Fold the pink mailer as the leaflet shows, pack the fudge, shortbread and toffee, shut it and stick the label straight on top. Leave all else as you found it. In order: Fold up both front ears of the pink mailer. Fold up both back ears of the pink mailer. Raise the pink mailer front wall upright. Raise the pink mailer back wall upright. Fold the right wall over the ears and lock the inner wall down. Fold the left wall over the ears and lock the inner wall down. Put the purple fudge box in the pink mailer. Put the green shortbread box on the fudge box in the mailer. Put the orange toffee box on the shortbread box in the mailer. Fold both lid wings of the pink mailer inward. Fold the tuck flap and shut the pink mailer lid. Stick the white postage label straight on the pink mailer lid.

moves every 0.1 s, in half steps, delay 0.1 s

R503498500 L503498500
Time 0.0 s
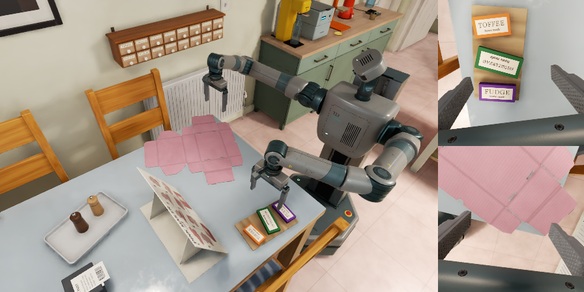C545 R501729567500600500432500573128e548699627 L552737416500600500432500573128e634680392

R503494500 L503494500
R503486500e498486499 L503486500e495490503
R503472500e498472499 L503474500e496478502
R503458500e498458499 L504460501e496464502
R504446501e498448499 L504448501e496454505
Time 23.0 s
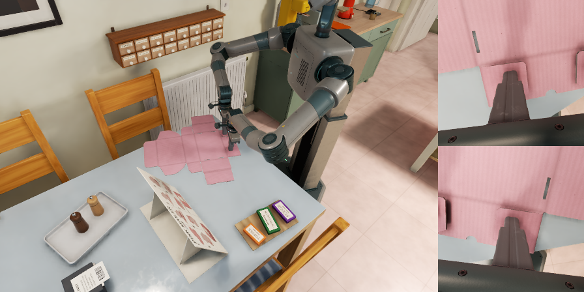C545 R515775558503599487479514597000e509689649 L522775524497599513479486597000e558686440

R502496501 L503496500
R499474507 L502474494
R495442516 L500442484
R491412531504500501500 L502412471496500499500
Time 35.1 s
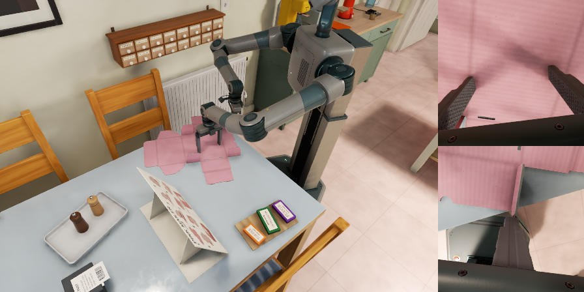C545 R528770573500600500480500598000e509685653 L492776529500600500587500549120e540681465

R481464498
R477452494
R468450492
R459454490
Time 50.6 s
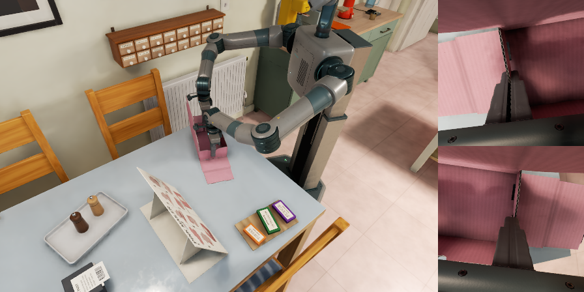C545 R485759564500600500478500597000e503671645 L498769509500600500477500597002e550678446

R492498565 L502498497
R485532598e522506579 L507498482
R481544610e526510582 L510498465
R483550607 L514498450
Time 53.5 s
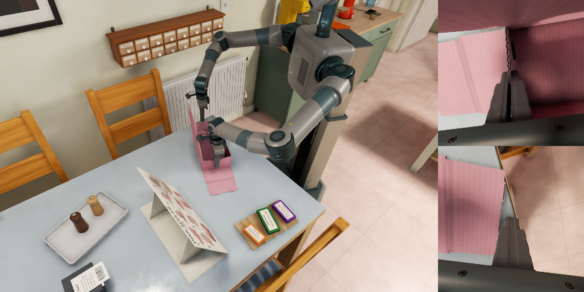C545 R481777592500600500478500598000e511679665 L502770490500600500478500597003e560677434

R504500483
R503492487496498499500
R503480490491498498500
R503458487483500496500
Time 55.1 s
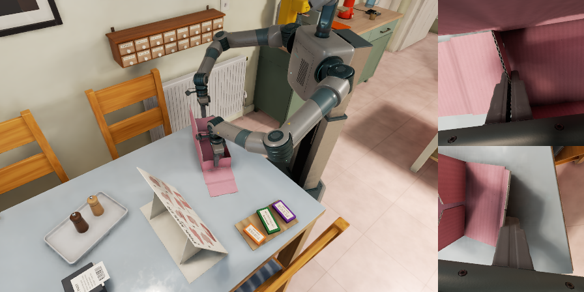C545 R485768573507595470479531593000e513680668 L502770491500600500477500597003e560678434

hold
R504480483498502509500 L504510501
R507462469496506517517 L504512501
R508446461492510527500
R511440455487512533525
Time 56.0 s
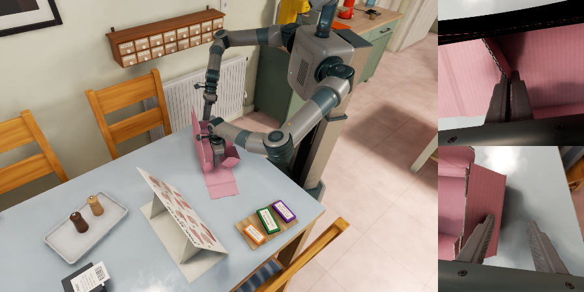C545 R487756563479590462479534592068e514681671 L502771491499600500477500597004e560678434

R517498437484510523500
R516508441489506514500
R514516450493502505500
R511520460497500500476
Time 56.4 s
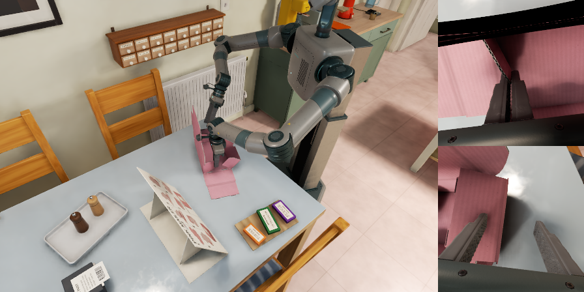C545 R490756553465582455480540589077e515689666 L502771491499600500477500597004e560678434

R509514469
R507508472501500498460e488504467
R508502473503500500460
R508498473506500499460
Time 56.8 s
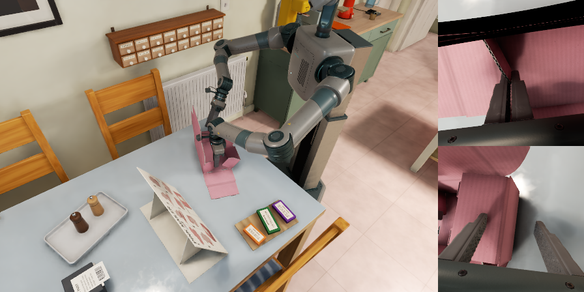C545 R491756547465581453480542588065e514690662 L502771491499600500477500597004e560678434

R504508485519500502481
R505516491530500504500
R501522498541500507500
R502528501545500508500
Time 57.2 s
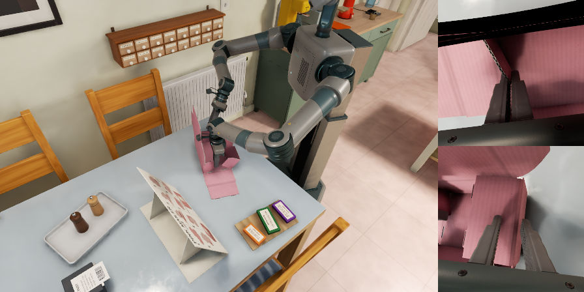C545 R492755543463584460479534591033e509688652 L502771491499600500477500597004e560678434

R501538506547500509500
R501548506548502507510
R500558510548502507500
R501570506545502505505
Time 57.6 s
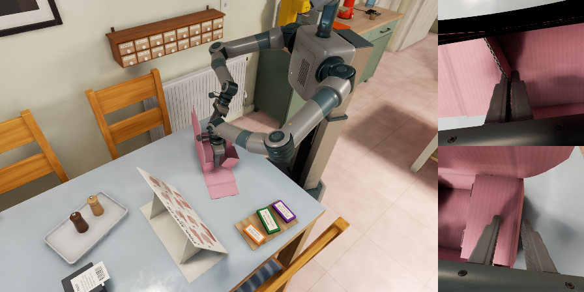C545 R492755542458588479477513597044e505684637 L502771491500600500477500597004e560678435

R499584507546502506500
R498596512547502505494
R496504499497500498500 L497504498501500498500 B500500500
R495506503488500493506 L496504499501500498500
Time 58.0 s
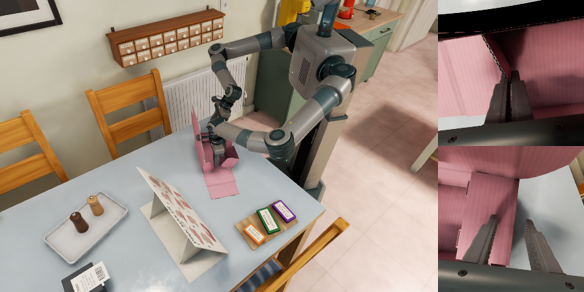C545 R493754540452587493478496597037e504683627 L502771491499600499477500597004e560678435

R493506505
hold
hold
hold
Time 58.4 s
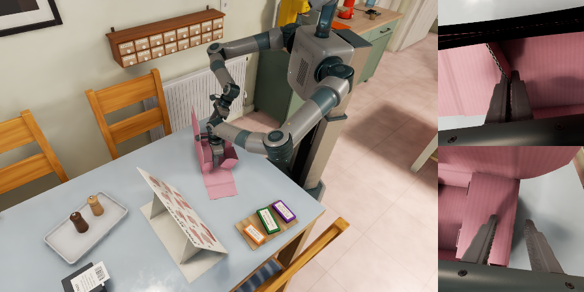C545 R492754541456588485477506597044e504683633 L501771490499600500476500597004e560678434

hold
hold
R502506501493500497494 L502496494
R503508500482500493500 L500490484
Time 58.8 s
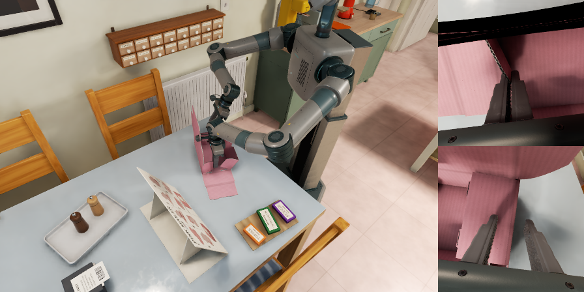C545 R492754541456589486477504597043e504683633 L501771490499600500476500597004e560678434

R503508502473502492500 L497486475
R505508504470502489500 L496482476499500502519
R506508502470502489500 L497484485
R505506504472500490500
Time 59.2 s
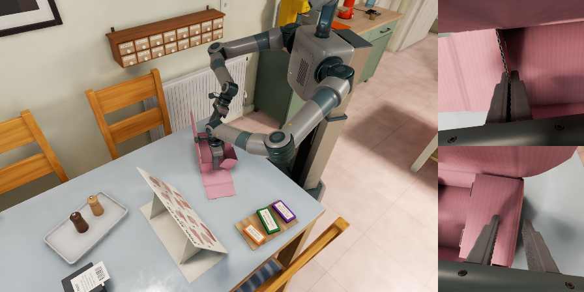C545 R492754540460587472479520596038e507686644 L500769486500600500476500597022e562676432

R503506502479500494500
L501492498500500500500
R503504502 L504454498
L507412495500502500500
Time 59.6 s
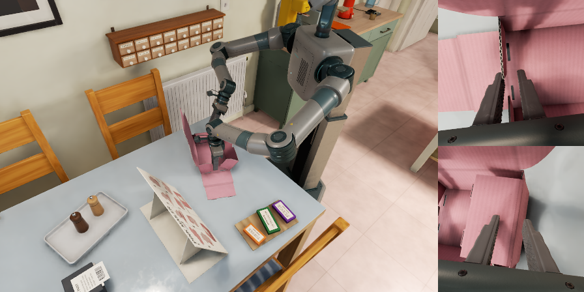C545 R492755541463585462480532592038e509689650 L500768486500600500477500597022e562675432

L508396496500508500500e504444483
L510410498500516500505e504450485
L510444500498528499500e501466493
L508474499497538500503e500484497
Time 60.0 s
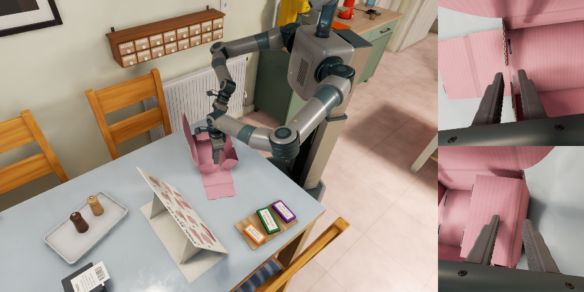C545 R492755541463585462480532592038e509688650 L501752485499600500482500598027e563667428

L507492501497544500500e496492502
L506498499497546500503
L507500501499546502500
L507500501499546502503
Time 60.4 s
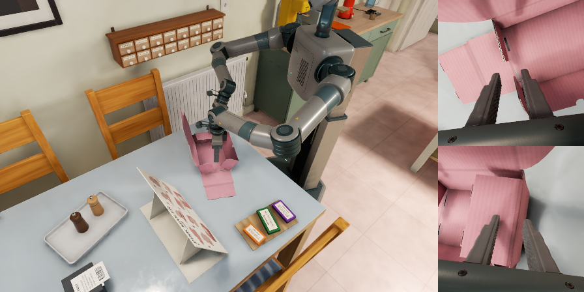C545 R492755540463585462480532592038e509688650 L502750485499600498507502600033e563665428

L507500501499546502500
L506498502497548500503
L506498502496548502500
L506498502496548502503
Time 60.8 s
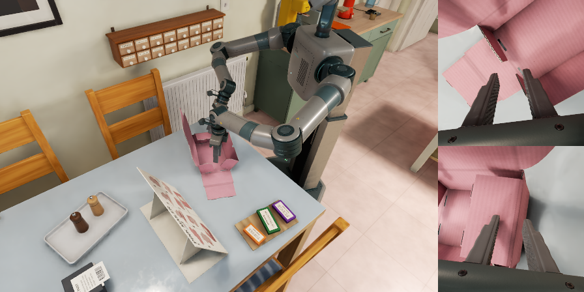C545 R492755540463585462480532592038e509688650 L503750485498600498535503594039e564665428

L507498501499546502500
L507498501499546502503e502494497
L507498501499546502500
L506498502498546503503
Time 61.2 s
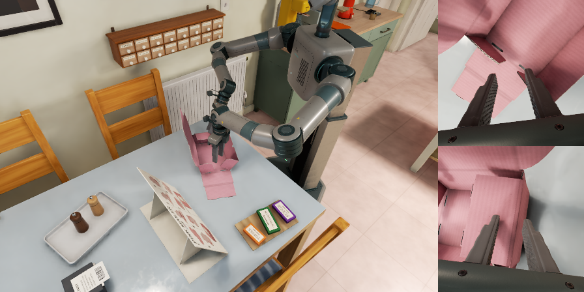C545 R492755540463585462480532592038e509688650 L504750485496600498559504581045e565664427

L506500502497546500500
L507500503497546500504
L509498502497546500500
L509498502499546502503e502492497
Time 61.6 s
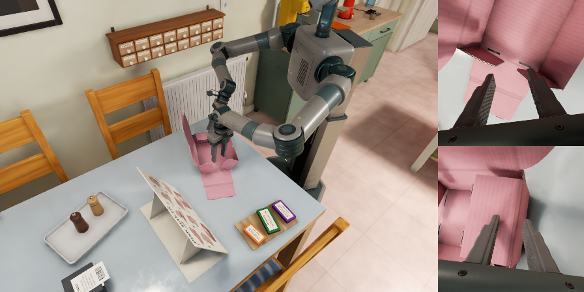C545 R492755540463585462480532592038e509688650 L505751485495600497579506561052e565663426

L507498501499546502500
L506498502499546502503
L506498502498548503500
L506498502498544503500
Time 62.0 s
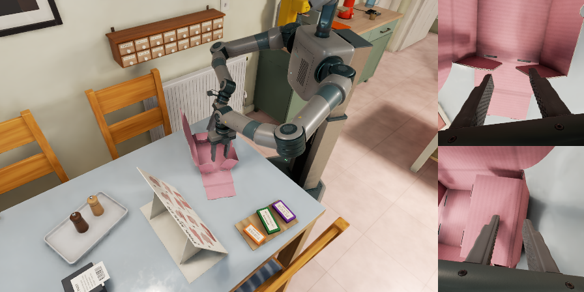C545 R492755540463585462480532592038e509688650 L506750485493600498592507538058e566662425

L504498501499532502500
hold
hold
hold
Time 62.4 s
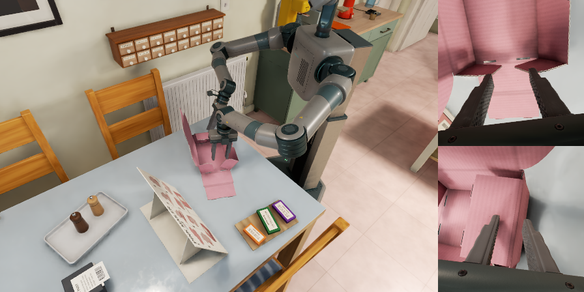C545 R492755540463585462480532592038e509688650 L506750485492600499597508521058e567662425

hold
L513506503499502494493
L522516505500504490500
L521524506
L512524504
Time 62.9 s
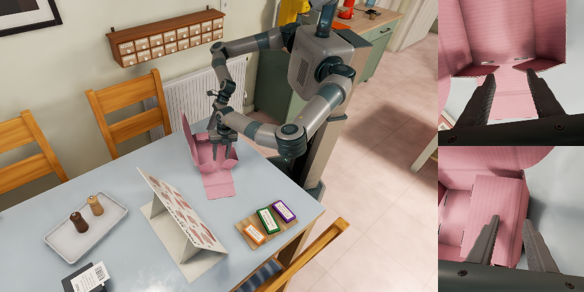C545 R492755540463585462480532592038e509688650 L508752485495600499598505519051e566663425

L496520502
L484514498500502500500
L477516497
L474518494
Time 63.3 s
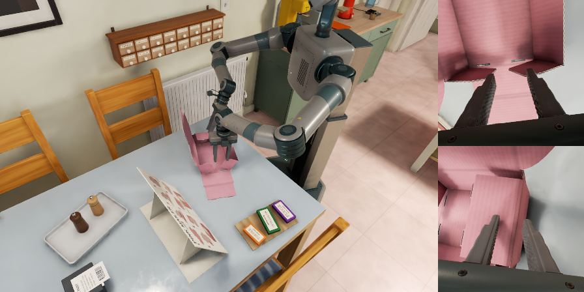C545 R492755541463585462480532592038e509688650 L507754486497600499598504519051e565664426

L474518494
L475518493e482504516
L483518496e487506513
L493516497499500502489
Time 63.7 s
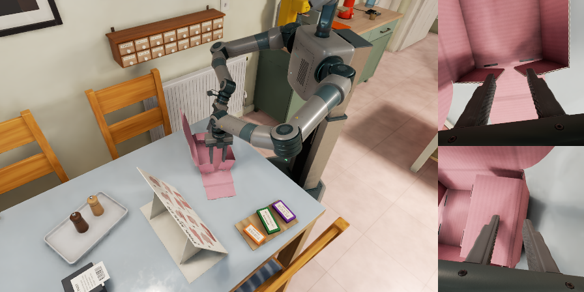C545 R492755540463585462480532592038e509689650 L502756485497600499598503518051e562664429

L501516498
L503514500499500502489
L504516501
L503518500500500500489
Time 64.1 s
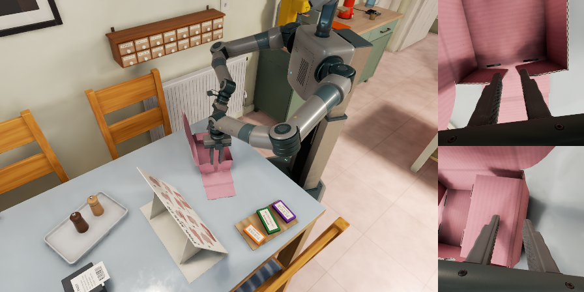C545 R492755541463585462480532592038e509688650 L501758484497600499598503518029e562665429

L503518500
L503514500
L503514500
hold
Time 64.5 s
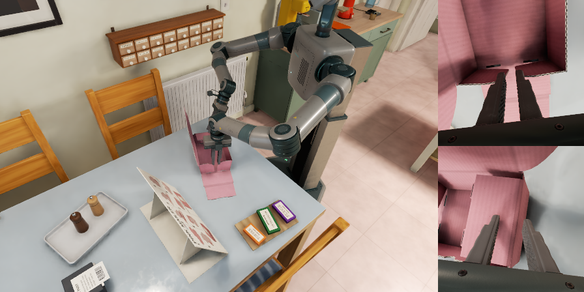C545 R492755541463585462480532592038e509688650 L501759484497600499598504518017e562666429

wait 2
L503516500
L503520500
hold
L504520501500500500494
L506520499
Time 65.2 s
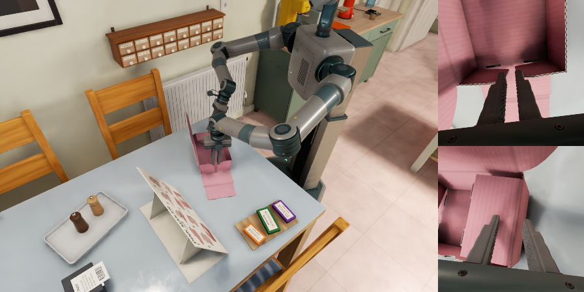C545 R492755541463585462480532592038e509688650 L501759484496600499598504518014e562667429

R502504501501500498493 L504514501500500500493
R504508501494504498500
R506512499490506497500
R506516499503506500500
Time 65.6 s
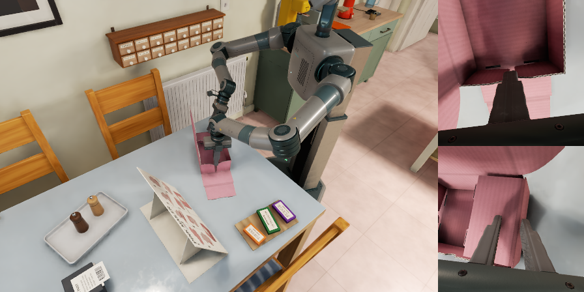C545 R493755540463584461481534592031e510690651 L501761484496600499598504518000e562667429

R506516499520504503500
R506516499536502506500
R504516498542500505503 L506510499
R504522498543500507500
